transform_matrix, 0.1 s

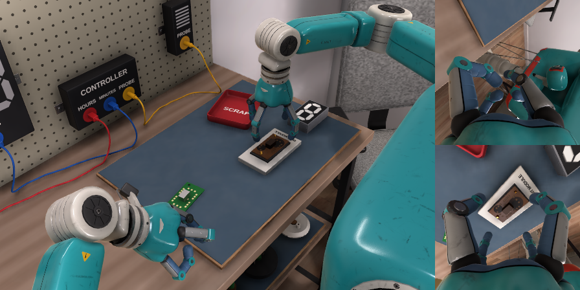R 433 -212 89, 0 1 -100, -100 9 0, 92, tips 0 -53 123, 53 0 123, 0 53 123, -53 0 123. L 340 160 137, -32 -67 -67, 44 -73 52, 6, tips 0 0 123, 20 0 91, 0 -19 91, -20 0 91. Base. Camera 44 481 696, 48 -60 -64, -80 -60 -3
right matrix: -0.086 -0.996 0.003 0.433 -0.996 0.087 0.012 -0.212 -0.013 -0.001 -1.000 0.089; gripper: 0.092; thumb: 0.000 -0.053 0.123; index: 0.053 0.000 0.123; middle: 0.000 0.053 0.123; ring: -0.053 0.000 0.123
left matrix: 0.841 0.440 -0.316 0.340 0.129 -0.729 -0.672 0.160 -0.526 0.524 -0.670 0.137; gripper: 0.006; thumb: 0.000 0.000 0.123; index: 0.020 0.000 0.091; middle: 0.000 -0.019 0.091; ring: -0.020 0.000 0.091
base: 0.000 0.000 0.000

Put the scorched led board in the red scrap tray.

right matrix: -0.090 -0.996 0.004 0.433 -0.996 0.090 0.010 -0.212 -0.010 -0.003 -1.000 0.089; gripper: 0.093; middle: 0.000 0.054 0.123; ring: -0.054 0.000 0.123
left matrix: 0.840 0.440 -0.316 0.340 0.129 -0.729 -0.672 0.160 -0.527 0.524 -0.669 0.137; middle: 0.000 -0.020 0.091
